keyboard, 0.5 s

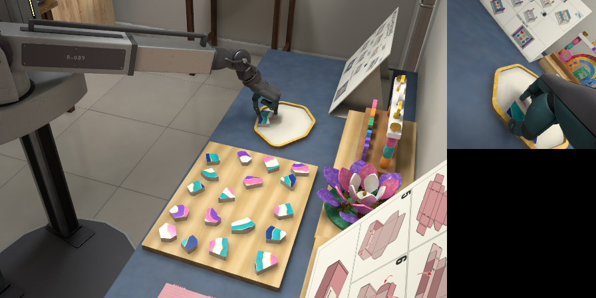R 153 852 1293, -2 100 0, 100 2 -1, 22, tips 16 18 122, 15 78 123, 7 32 70, -8 29 65, -17 31 57. Base. Camera 1682, 0 62 79, 100 0 0

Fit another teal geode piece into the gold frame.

> z8 index 0 4 0 middle -1 4 17 ring -1 3 13 little -2 1 13
